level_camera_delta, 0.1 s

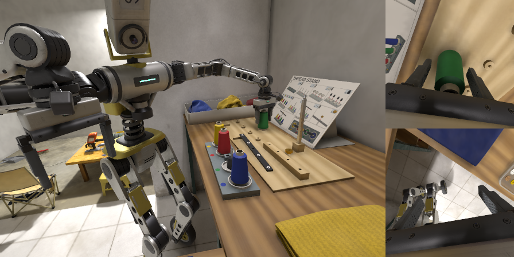R -233 170 305, 0 100 0, -61 0 -79, 110. L 359 344 944, 0 100 0, -92 0 -38, 72. Base. Camera 1208, -3 35 93, 100 9 0

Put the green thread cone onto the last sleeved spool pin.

R500500500 L500500500500500500460 B500500500
